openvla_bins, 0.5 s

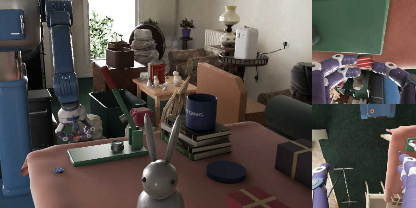R -672 -265 1063, -2 95 30, 92 -10 37, 126, tips 0 -75 146, 12 74 147, -12 74 147. L -276 120 1317, 2 77 64, -96 20 -21, 20, tips 0 21 130, 12 -19 131, -12 -13 129. Camera 572, 1 -96 -29

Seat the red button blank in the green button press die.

128 128 128 128 128 128 255 128 128 128 128 128 128 128 128 128 146 126 131 132 198 148 11 128 128 128 128 128 128 128 128 128
